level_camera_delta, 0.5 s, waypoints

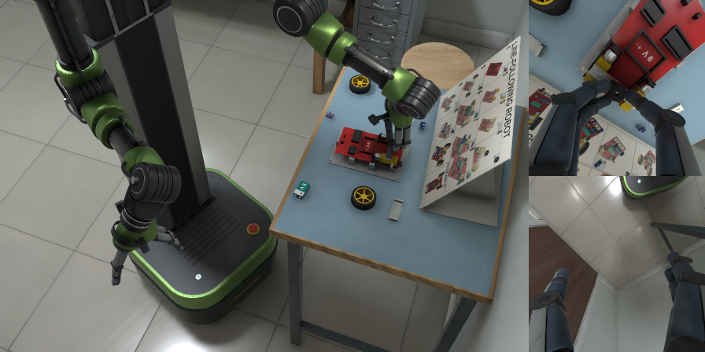R -304 1078 595, 0 100 0, 82 0 58, 126, tips 0 -75 146, 12 74 147, -12 74 147. L 287 1181 997, 0 100 -1, -29 1 96, 17, tips 0 19 146, 12 -16 148, -12 -14 147. Base. Camera 2059, -4 80 60, 100 5 0

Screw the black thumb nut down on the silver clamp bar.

R500500500t500500500i500500500m500500500 L500501501500598499483t500474487i500524487m500517491 B500500500
